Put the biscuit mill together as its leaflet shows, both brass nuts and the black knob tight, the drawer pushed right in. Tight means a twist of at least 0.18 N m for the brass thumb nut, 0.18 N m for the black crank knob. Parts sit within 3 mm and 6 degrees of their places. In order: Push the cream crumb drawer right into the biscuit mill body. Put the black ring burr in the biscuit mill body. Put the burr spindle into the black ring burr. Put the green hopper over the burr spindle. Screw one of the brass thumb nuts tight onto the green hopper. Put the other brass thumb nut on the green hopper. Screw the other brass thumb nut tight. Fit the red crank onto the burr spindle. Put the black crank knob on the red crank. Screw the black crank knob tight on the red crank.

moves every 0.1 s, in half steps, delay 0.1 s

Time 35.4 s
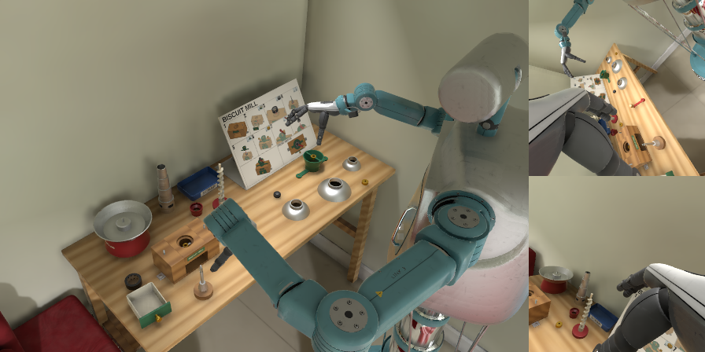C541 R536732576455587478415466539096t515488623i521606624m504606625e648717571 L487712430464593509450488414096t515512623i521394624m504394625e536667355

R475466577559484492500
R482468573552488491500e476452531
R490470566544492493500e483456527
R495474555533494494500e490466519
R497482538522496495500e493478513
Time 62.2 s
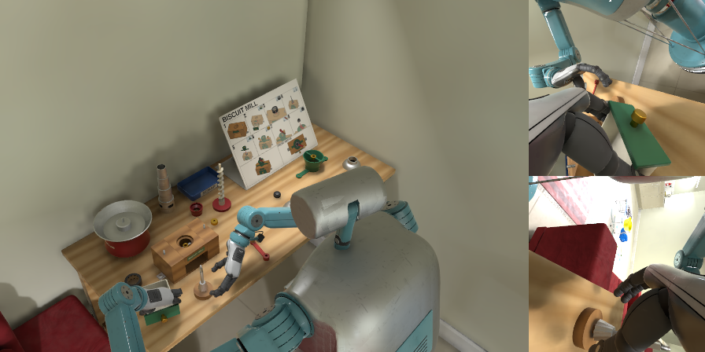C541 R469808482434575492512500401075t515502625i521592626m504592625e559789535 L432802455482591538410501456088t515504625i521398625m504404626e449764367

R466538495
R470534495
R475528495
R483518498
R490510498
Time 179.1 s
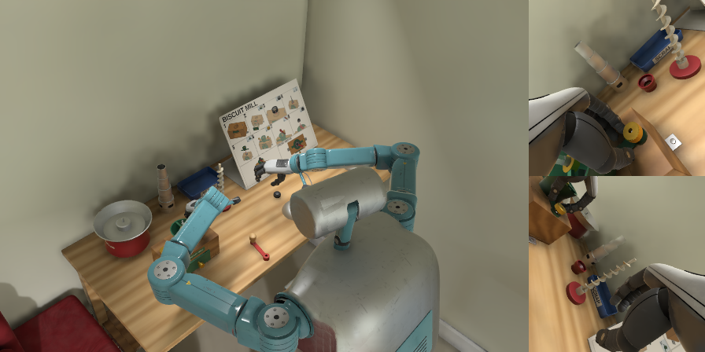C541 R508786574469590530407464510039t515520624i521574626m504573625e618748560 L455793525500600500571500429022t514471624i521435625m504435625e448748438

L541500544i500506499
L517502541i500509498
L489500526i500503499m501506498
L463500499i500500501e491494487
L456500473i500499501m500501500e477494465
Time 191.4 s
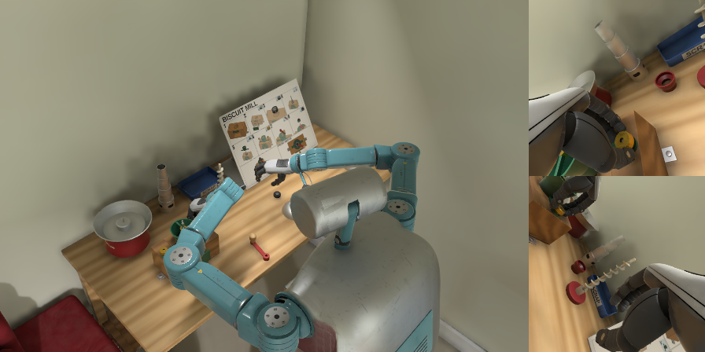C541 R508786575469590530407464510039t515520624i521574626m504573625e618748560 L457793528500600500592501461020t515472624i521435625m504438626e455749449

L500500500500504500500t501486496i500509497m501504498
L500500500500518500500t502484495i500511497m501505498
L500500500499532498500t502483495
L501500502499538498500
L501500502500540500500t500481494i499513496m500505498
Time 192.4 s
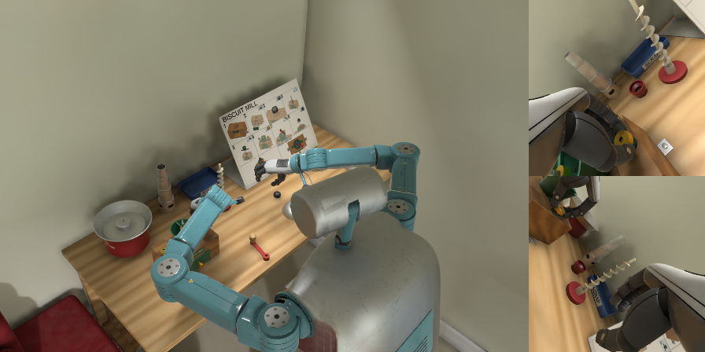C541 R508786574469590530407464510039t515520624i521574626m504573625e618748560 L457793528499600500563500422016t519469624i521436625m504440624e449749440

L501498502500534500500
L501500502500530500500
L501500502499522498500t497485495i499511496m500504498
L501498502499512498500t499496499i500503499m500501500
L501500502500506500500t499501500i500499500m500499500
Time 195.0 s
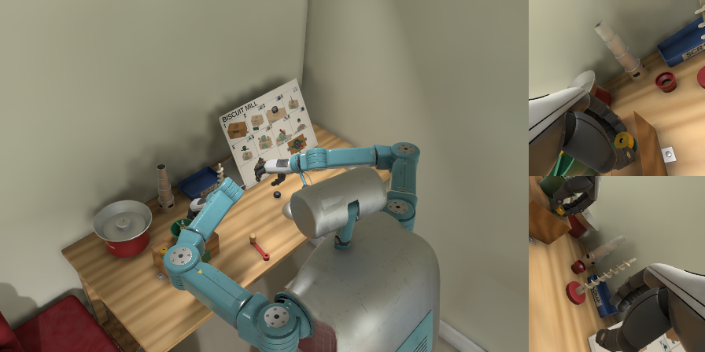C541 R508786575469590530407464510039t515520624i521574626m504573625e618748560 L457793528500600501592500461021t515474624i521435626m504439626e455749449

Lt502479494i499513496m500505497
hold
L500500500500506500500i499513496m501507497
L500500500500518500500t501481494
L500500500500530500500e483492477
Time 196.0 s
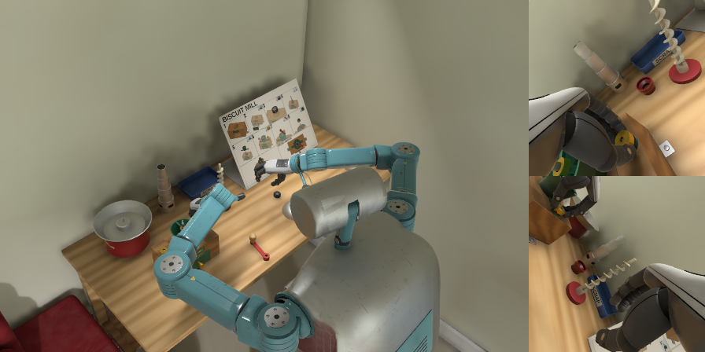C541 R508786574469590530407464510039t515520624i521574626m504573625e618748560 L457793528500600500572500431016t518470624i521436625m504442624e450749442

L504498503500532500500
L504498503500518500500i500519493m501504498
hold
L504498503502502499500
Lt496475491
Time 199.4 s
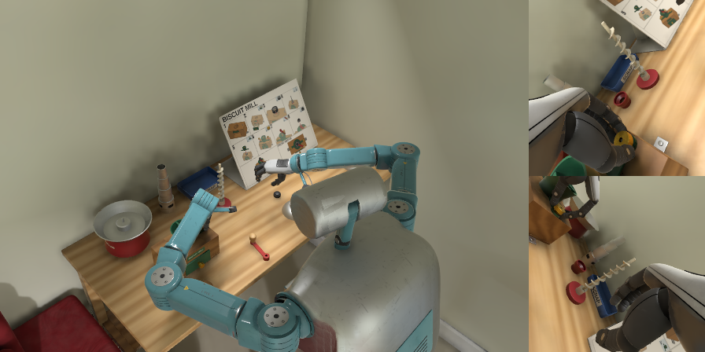C541 R508786575469590530407464510039t515520624i521574626m504573625e618748560 L457793528499600500535500406016t517470624i521437625m504440625e446751435

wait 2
Lt496487496i499509497m501503499
Lt500499500i500500501m500501500
Lt500501500i500499500m500499500
L500500500t499501500i500499500m500498500
Lt499502499i500498499m500497499
Lt499502500i500498500m500497500
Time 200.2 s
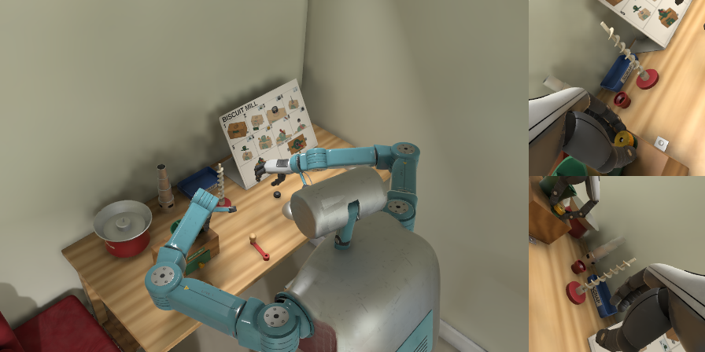C541 R508786575469590530407464510039t515520624i521574626m504573625e618748560 L457793528499600500534500406021t518472624i521434626m503438625e446750435

Lt498505500i500495500m500492500
Lt498504500i500497500
Lt498502500m501496500
Lt499500500
hold
hold
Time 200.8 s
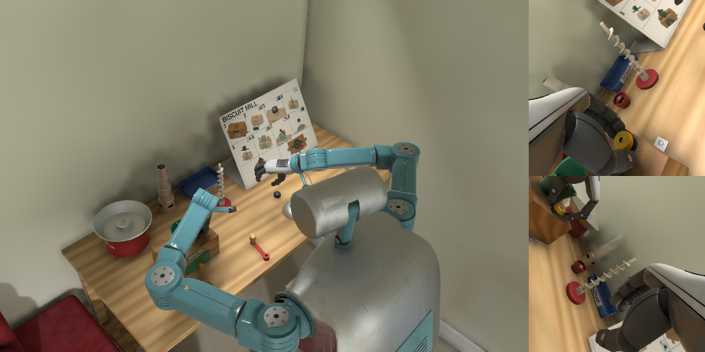C541 R508786575469590530407464510039t515520624i521574626m504573625e618748560 L457793528499600500534500406031t515476624i521431625m504431625e446751435

L500492500t500501500i500498500m500498500e498488496
L500482500
L502468499
L504460500t500501500
L517454498502508499500
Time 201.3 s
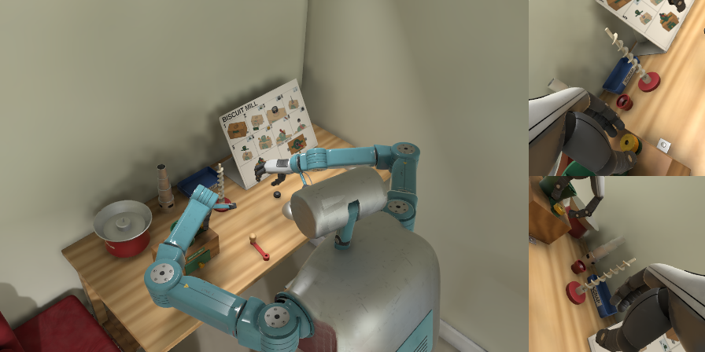C541 R508786575469590530407464510039t515520624i521574626m504573625e618748560 L457788528499600500534500406033t515477624i521429625m504429625e446748435

L530456493504518500500
L546466489506532503500
L563482487510548506500
L577502484511566508500
L583516481509578509500e492520481
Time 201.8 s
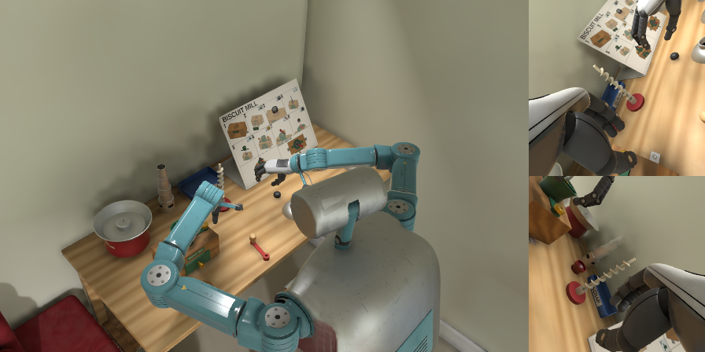C541 R508786575469590530407464510039t515520624i521574626m504573625e618748560 L469780526497600506506507400034t515477624i521429625m504429625e445745432

L581524482507586510500e498520492
L577530484505592509500
L576534485497594508500
L574540486492590506500
L575548488488584504500
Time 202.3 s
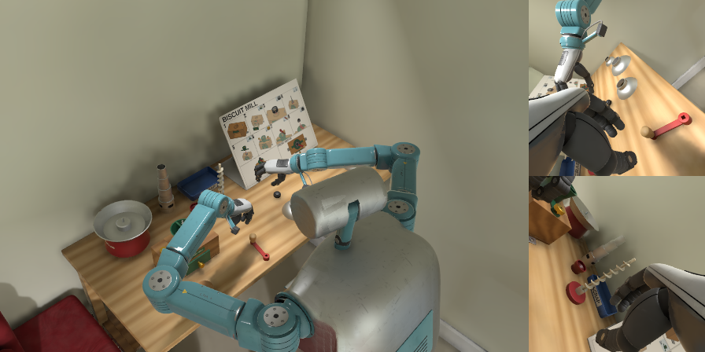C541 R508786574469590530407464510039t515520624i521574626m504573625e618748560 L489787521497599512432507427034t515477624i521429625m504429625e446751433

L573552489485576501500
L565550491485560501500
L553544493487544500500
L537534494491526500500
L522524495496512500500
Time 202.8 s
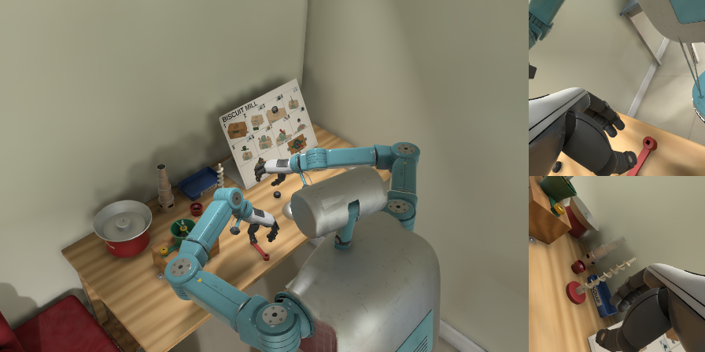C541 R508786575469590530407464510039t515520624i521574626m504573625e618748560 L507801518500600501403500476034t515477624i521429625m504429625e457759449

L510512497
hold
hold
L501508497
L502520495e497504495
L503536492e496514493
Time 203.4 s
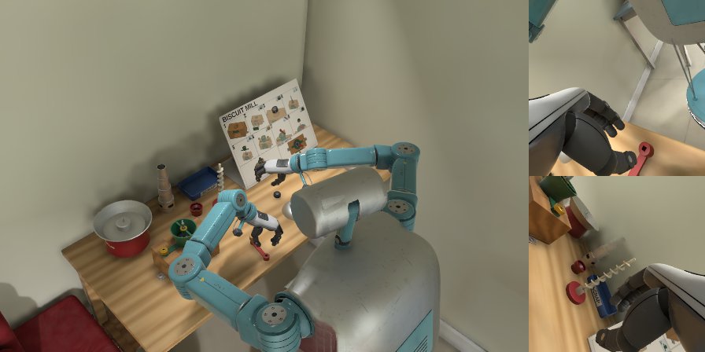C541 R508786575469590530407464510039t515520624i521574626m504573625e618748560 L508803517500600500403500477034t515477624i521429625m504429625e458760449

L503548492502502499500e500524491
L503554494e503530494
L501550497500500500500e507526496
L500536500e506518499
L500520500
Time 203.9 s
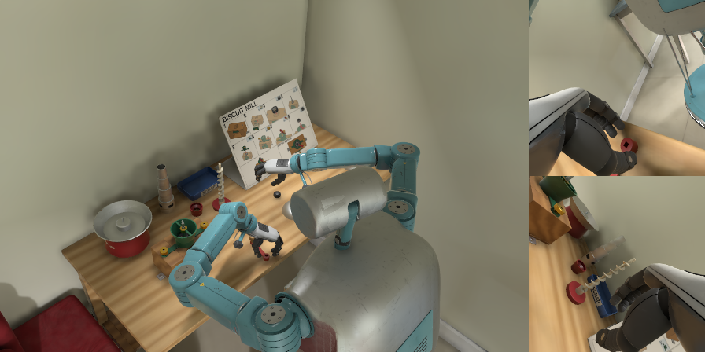C541 R508786574469590530407464510039t515520624i521574626m504573625e618748560 L509814515500600500403500478034t515477624i521429625m504429625e458766447

L500510500
hold
hold
Lt500498500i500503500m500503500
Lt500496500i500505500m500505500
Lt500496500i500505500
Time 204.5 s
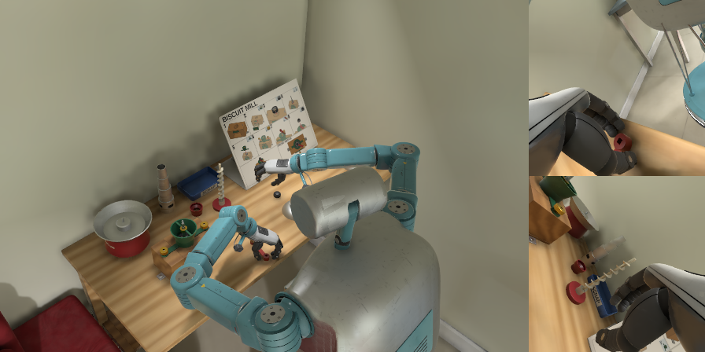C541 R508786575469590530407464510039t515520624i521574626m504573625e618748560 L509817516500600500403500477033t515477624i521429625m504429625e459767447

Lt500496500i500505500m500505500
Lt500497500i500505500m500505500
Lt500497500i500505500m500505500
Lt500497500i500506500m500505500
Lt500496500i500506500m500505500
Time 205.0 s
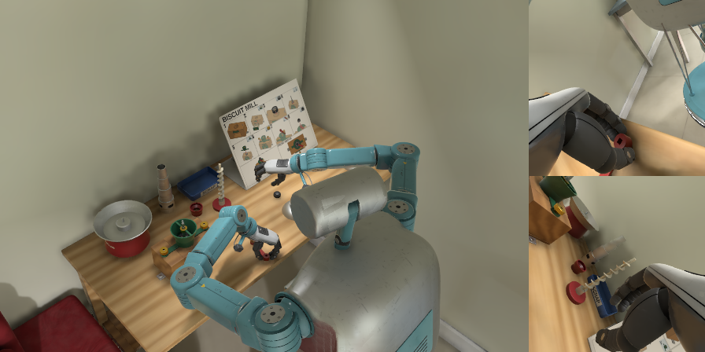C541 R508786575469590530407464510039t515520624i521574626m504573625e618748560 L509817516500600500403500477020t515472624i521437626m504437625e459767447

Lt500501500i500502500m500505500
Lt500497499i499503499m500501499
Lt501489497i499507497m500502498
Lt501481495i499511496m500503498
Lt501486496i500508497
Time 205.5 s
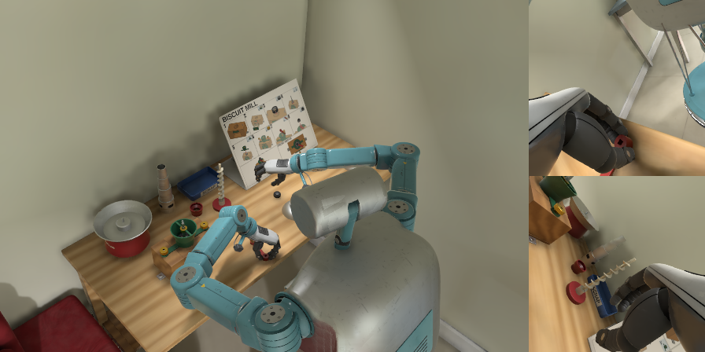C541 R508786575469590530407464510039t515520624i521574626m504573625e618748560 L509817516500600500403500478015t515471624i521441625m504441625e459767447

L500492500t501487496i499509497m500505498
L500482500t502487496
L500464500
L500452500t502486496i500510497
L500454500t501486496
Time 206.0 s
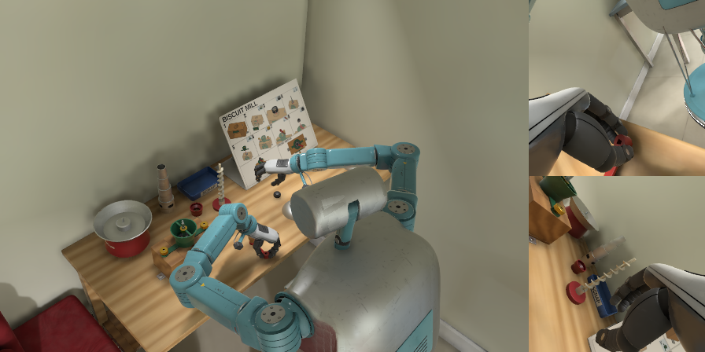C541 R508786575469590530407464510039t515520624i521574626m504573625e618748560 L509813516500600500403500478013t516469624i521441625m504441625e458766448

L500464500t501484495i499511496
L500482500t501482494m501506497
Li499512495m501507497
L500498500
hold
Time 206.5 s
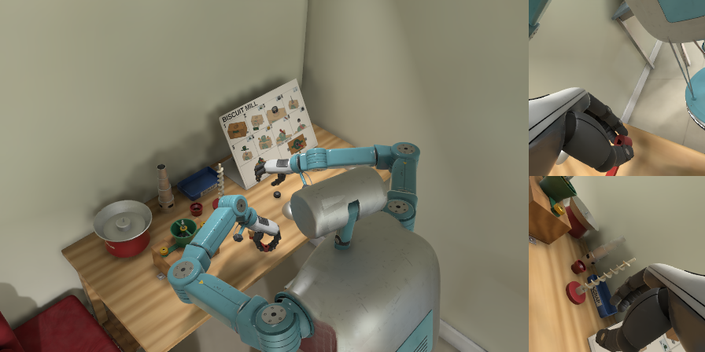C541 R508786575469590530407464510039t515520624i521574626m504573625e618748560 L509806516500600500403500477013t515469624i521442625m504441625e457762448

hold
L496490500500498500500
L491476500500494500500
L482456500498482501500e483470489
L475440500499470503500e475458482
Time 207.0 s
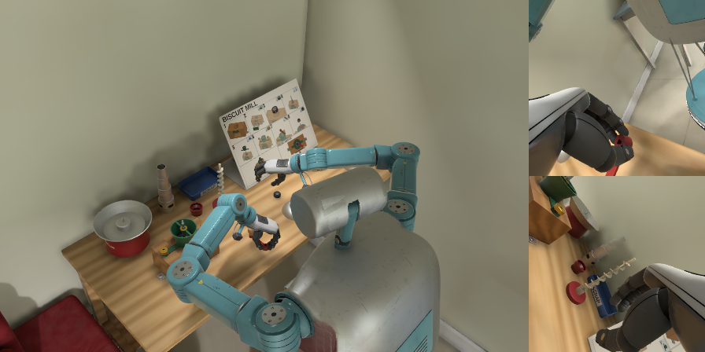C541 R508786575469590530407464510039t515520624i521574626m504573625e618748560 L508804516500600500403500476012t515469624i522443625m504441625e457761448

L463424499498456505500e469448471
L456414498498442505500e468440465
L450414499498432505500e471434461
L447420498497428508500e476432463
L444428500497426508500e482432466
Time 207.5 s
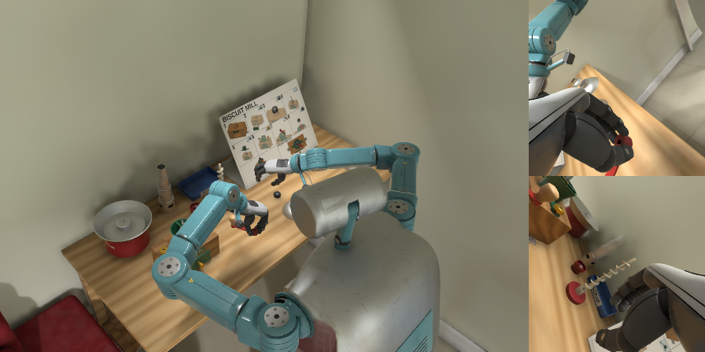C541 R508786575469590530407464510039t515520624i521574626m504573625e618748560 L496782515496600497427495432012t515469624i522443625m504441625e448743438

L439436500500424509500
L434444499501424511500
L431448498501424511500
L425458499501424511500
L416468499502426512500t503481494i498510496
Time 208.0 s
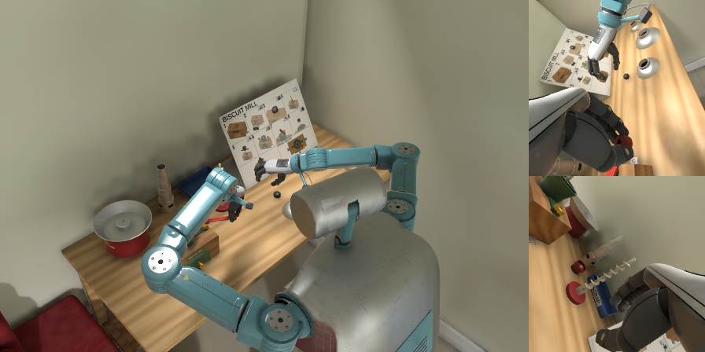C541 R508786574469590530407464510039t515520624i521574626m504573625e618748560 L479766515491599493488492401012t515469624i522443625m504441625e446729432

L407478499505428513500e506462490
L402488499504434512500
L402502499503446510500
L409518498502458508500
L425526499501474506500
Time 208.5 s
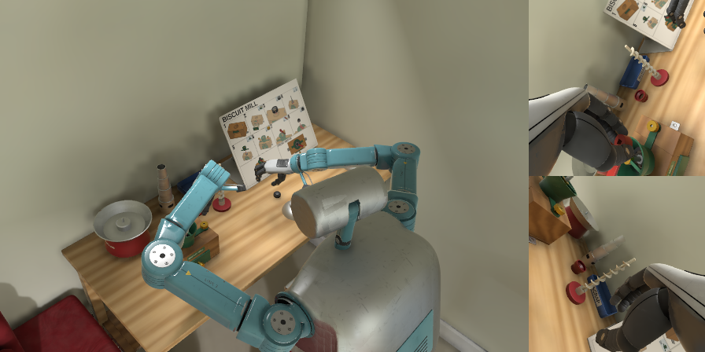C541 R508786574469590530407464510039t515520624i521574626m504573625e618748560 L457763515487599489542496409013t516469624i521442625m504441625e447724430

L444528498500486504500
L468524499
L486518499
L496510500501500502500
hold
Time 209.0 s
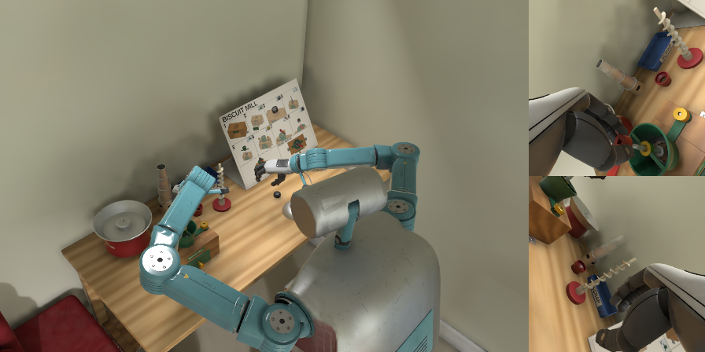C541 R508786575469590530407464510039t515520624i521574626m504573625e618748560 L444769515486598488553498416013t516469624i521442625m504441625e445728429

hold
hold
L502502499498502501500
L502506499499506503500
L502512499500508504500t501482494
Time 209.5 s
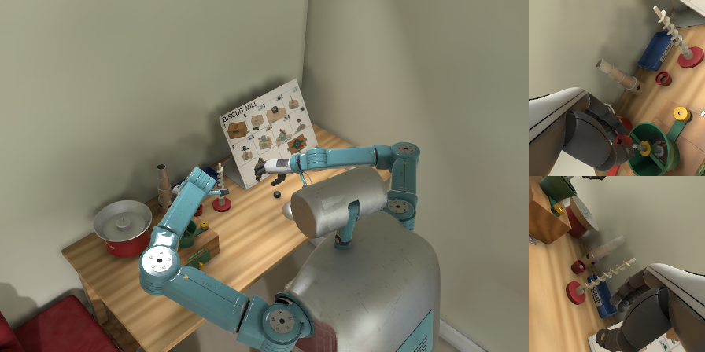C541 R508786575469590530407464510039t515520624i521574626m504573625e618748560 L444770515485598488553498415013t516469624i521442625m504441625e445728429

L501516497
L502518499
L500516500500498500500
L500512500500490500500
L498508501500480500500
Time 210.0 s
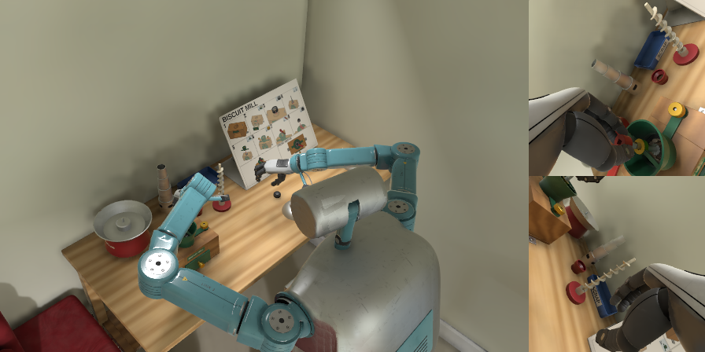C541 R508786575469590530407464510039t515520624i521574626m504573625e618748560 L444774515483598489551499414013t516469624i521442625m504441625e445730429

L498504501500470500500
L499502503500464500500e514488527
L498502501500466500500
L498504501500472500500
L498508501498484501500
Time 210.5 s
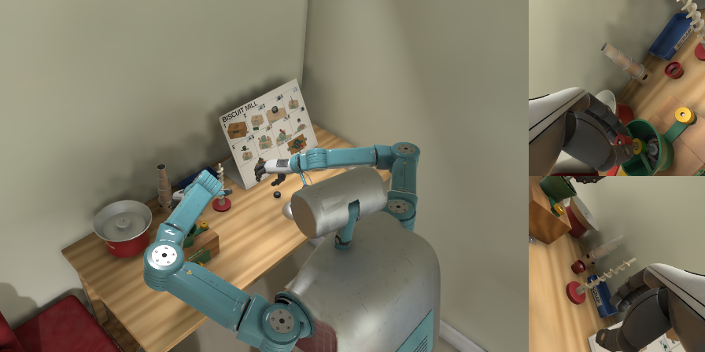C541 R508786575469590530407464510039t515520624i521574626m504573625e618748560 L443775515487598485573499431013t516469624i521442625m504441625e448729435

L500508500498492501500
hold
L499508498
hold
hold
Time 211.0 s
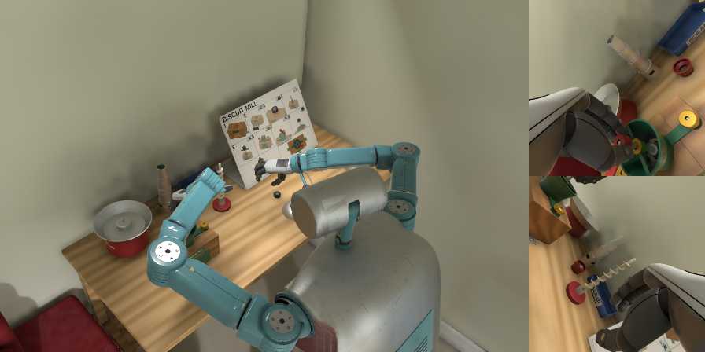C541 R508786574469590530407464510039t515520624i521574626m504573625e618748560 L443775515487598484577500436012t515469624i521442625m504441625e448729436

L500506500500500500500
L500504500500496500500
L497502499500484500500
L497502499500474500500
L498502501500466500500
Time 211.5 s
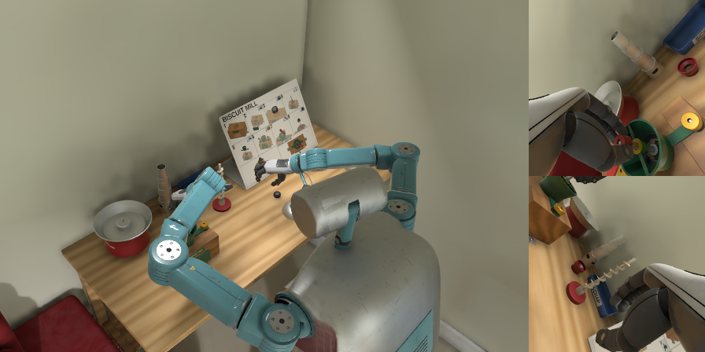C541 R508786574469590530407464510039t515520624i521574626m504573625e618748560 L443775515488598484581500442013t515469624i521442625m504441625e449729437

L498502501498460501500
L498502501500458500500
L497502499500458500500
L497502499500458500500e525498534
L496502500500458500500
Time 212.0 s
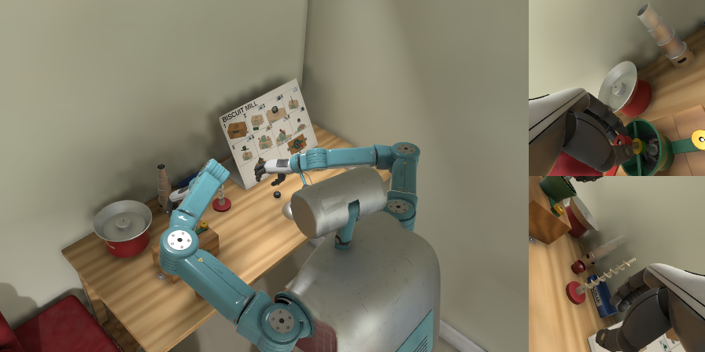C541 R508786574469590530407464510039t515520624i521574626m504573625e618748560 L443775515495598481597500475013t515469624i521442625m504441625e454729445

L497502499500458500500
L497504499500458500500e528496532
L497504499498458501500
L497502499498458501500
L497504499500462500500
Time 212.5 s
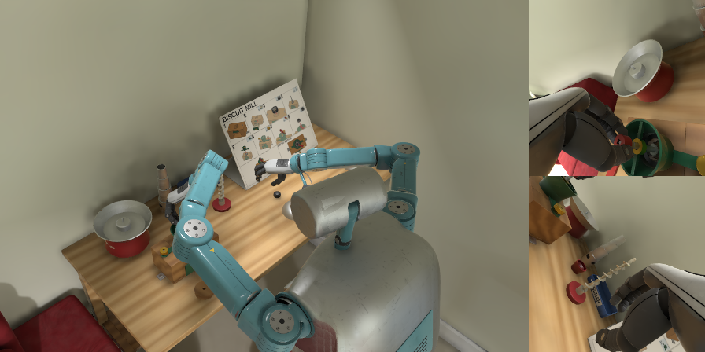C541 R508786575469590530407464510039t515520624i521574626m504573625e618748560 L443775515502598481599500513013t515469624i521442625m504441625e462728454

L497506499500468500500
L499508498500478500500
L500510500
L500510500499498498500
L500510500499500498500
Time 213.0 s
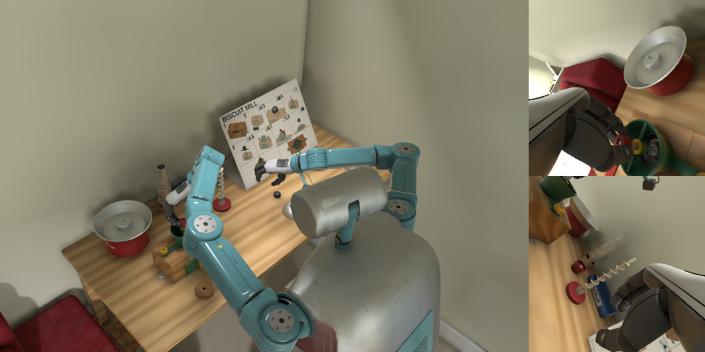C541 R508786574469590530407464510039t515520624i521574626m504573625e618748560 L442775515506598482594501534012t515469624i521442625m504441625e467730459

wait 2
L500508500
L500504500
L500500500
L500494500
L500484500
L500478500
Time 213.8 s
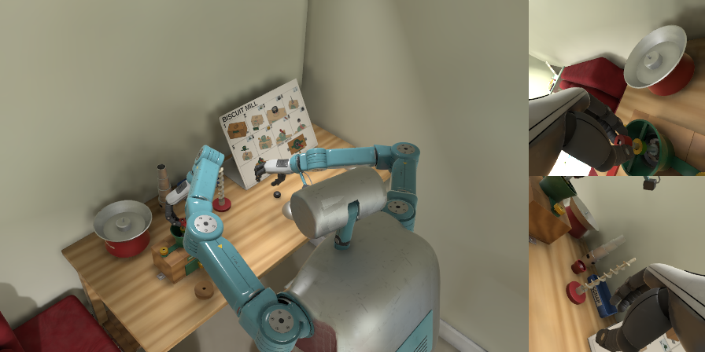C541 R508786575469590530407464510039t515520624i521574626m504573625e618748560 L442774515506598482594500534013t516469624i521442625m504441625e467730459

L500478500
L500484500
L500488500
L500492500t501482494i499510497m500508496
hold
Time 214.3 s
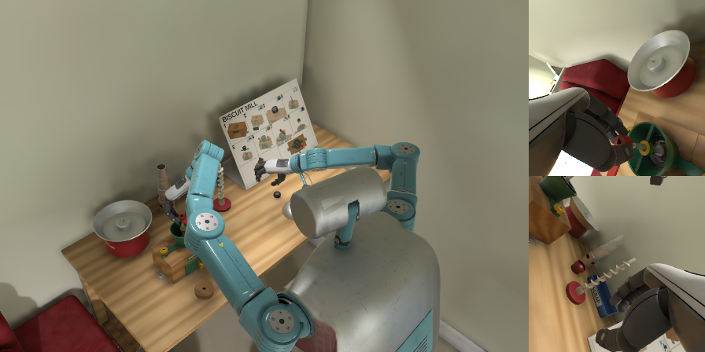C541 R508786575469590530407464510039t515520624i521574626m504573625e618748560 L442769515506598482594500534013t516469624i521442625m504441625e468728459

hold
hold
L500500500500506500500
L501500502500516500500e489484483
L501500502500530500500
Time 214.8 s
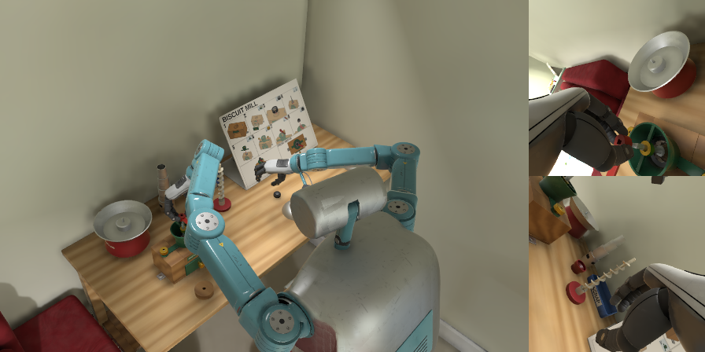C541 R508786575469590530407464510039t515520624i521574626m504573625e618748560 L443769515506598482595500532012t516469624i521442625m503441625e468728459

L502500499499538498500e472480468
L502502499499544498500
L502502499500546500500
L503502501500546500500
L503500501500546500500
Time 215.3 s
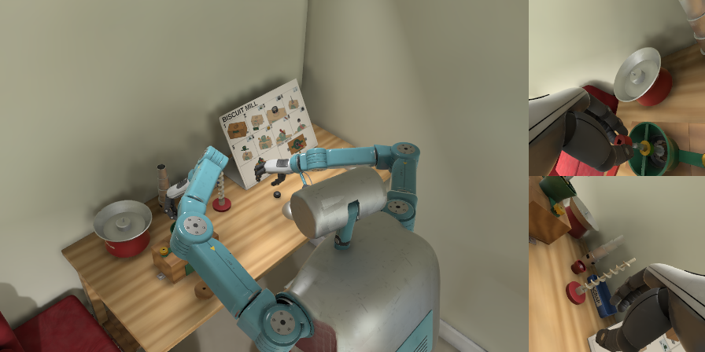C541 R508786575469590530407464510039t515520624i521574626m504573625e618748560 L443770515499598480600500498012t516469624i521442625m503441625e461723451

L502500499499546498500
L502500499499544498500e475494461
L502500499500544500500
L502500499500546500500
L502502499499546498500
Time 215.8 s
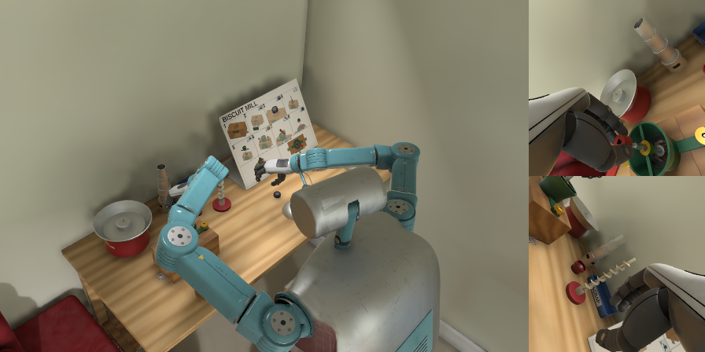C541 R508786575469590530407464510039t515520624i521574626m504573625e618748560 L443770515491598482591500458012t516469624i521442626m503441625e453722441

L502502499501546497500
L502502499502546499500
L502500499500546500500
L502500499499544498500
L502502499499544498500
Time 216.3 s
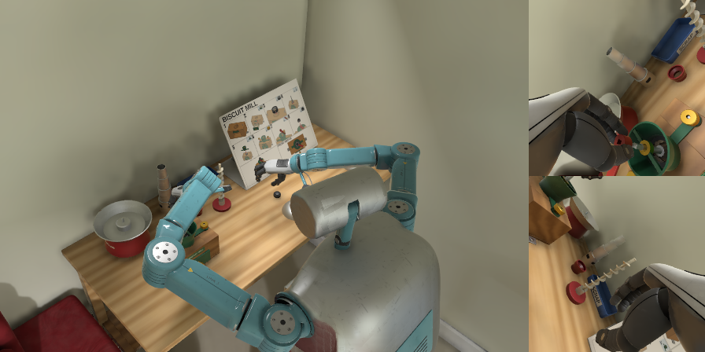C541 R508786574469590530407464510039t515520624i521574626m504573625e618748560 L443770515484598488561500421012t516469624i521442626m503441625e446725429

L502502499500544500500
L502502499500544500500
L501506497500534500500
L499510498500522500500
L500514500500510500500t500482494i499511496m501508496
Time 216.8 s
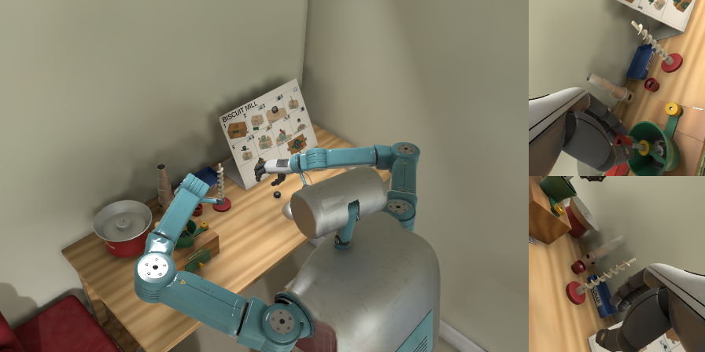C541 R508786575469590530407464510039t515520624i521574626m504573625e618748560 L443771515481598494532500405012t516469624i521442626m503441625e443729424

L500518500
L498518501500492500500
L498510501500482500500e505494513
L499506503500470500500e508488520
L496504502500462500500
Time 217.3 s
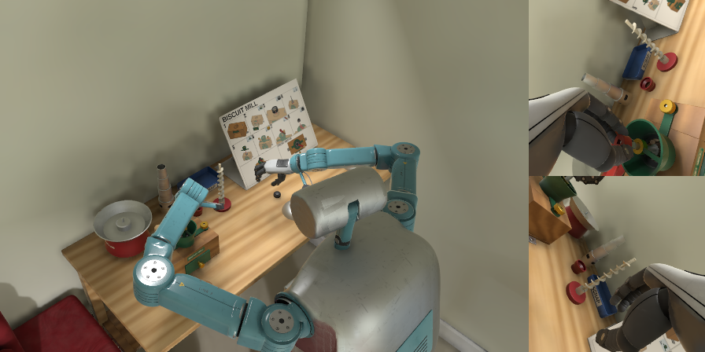C541 R508786574469590530407464510039t515520624i521574626m504573625e618748560 L444774515482598493535500406012t515469624i521442625m504441625e443729425

L496506502498464501500
L498508501498470501500
L498510501500480500500
L498512501
hold
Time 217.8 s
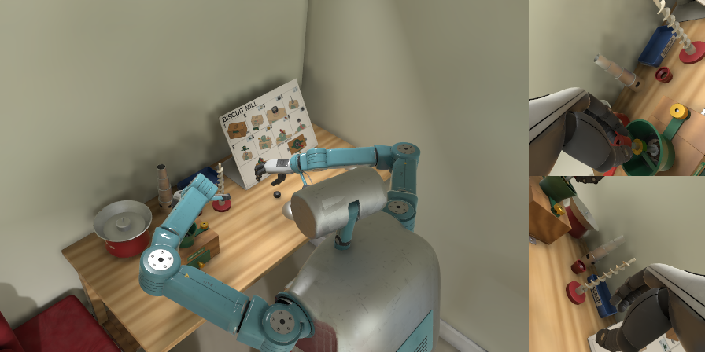C541 R508786574469590530407464510039t515520624i521574626m504573625e618748560 L443775515484598489557500418012t513469624i521443625m504441625e445728429

hold
L497510499497496499500
L497506499497494499500
L497506499498484501500
L497504499500472500500t504481494i499509497
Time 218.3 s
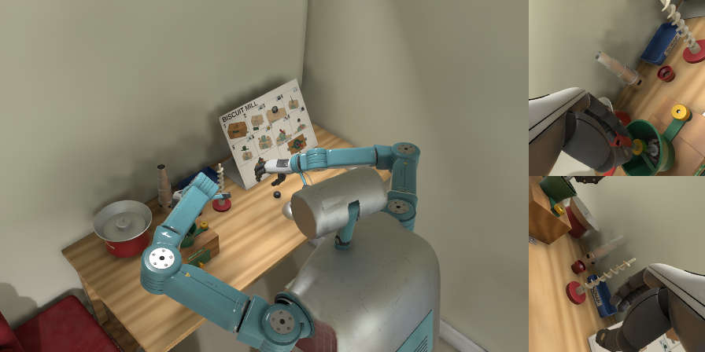C541 R508786574469590530407464510039t515520624i521574626m504573625e618748560 L443775515485598488562500422012t513469624i521443625m504441625e446728431

L498504501500464500500
L496504502498458501500e520494537
L496504502498456501500
L496502500500456500500
L496502500500458500500
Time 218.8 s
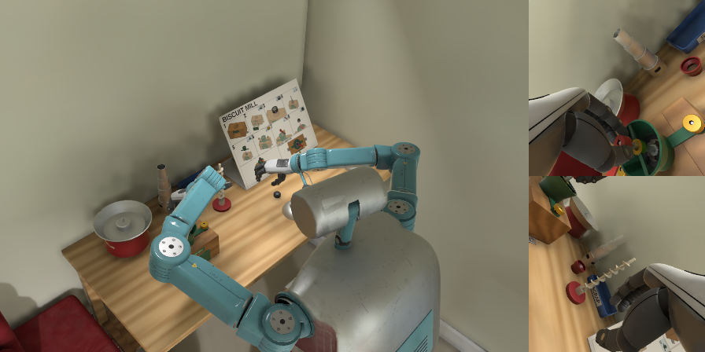C541 R508786575469590530407464510039t515520624i521574626m504573625e618748560 L443775515490598483584500446013t515469624i521443625m504441625e450727438

L496502500498458501500e525496539
L496502500498456501500
L497502499498456501500
L497504499500458500500
L497504499500458500500
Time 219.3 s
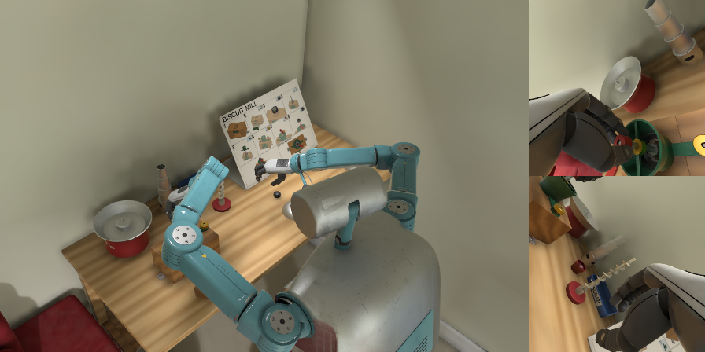C541 R508786575469590530407464510039t515520624i521574626m504573625e618748560 L443775515497598480599499483012t515469624i521443625m504441625e456727447

L497504499498458501500
L497504499498458501500
L497506499498462501500
L497508499500466500500e527502526
L499510498500478500500e520492517
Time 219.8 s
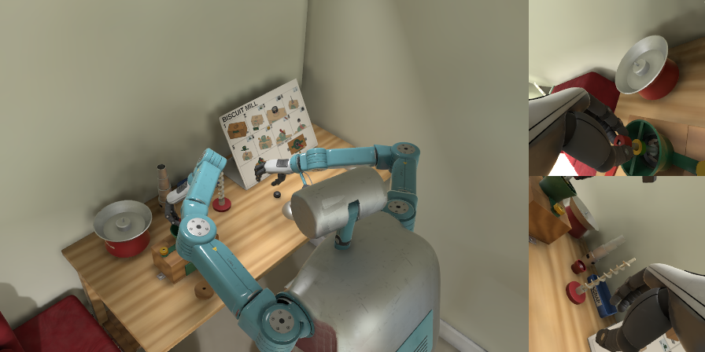C541 R508786575469590530407464510039t515520624i521574626m504573625e618748560 L442775515504598481598500520012t515469624i521443625m504441625e463729456

L499510498500490500500
hold
hold
hold
L500506500
L500500500
